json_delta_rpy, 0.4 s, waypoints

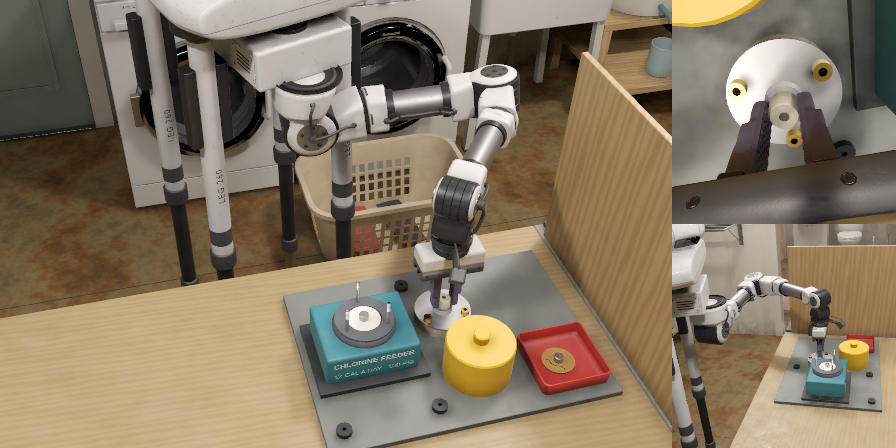R 639 34 63, 0 -1 -100, -31 -95 1, 23. Base. Camera 1411 -679 1110, -64 41 -65, 54 84 0

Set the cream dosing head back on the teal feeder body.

{"arm": {"position": {"x": -0.4, "y": -18.2, "z": 108.2}, "rotation": {"roll": -0.1, "pitch": -0.1, "yaw": 0.0}, "grip": 0.08}, "base": {"forward": 0.1, "left": 0.1, "turn_left": 0.0}}
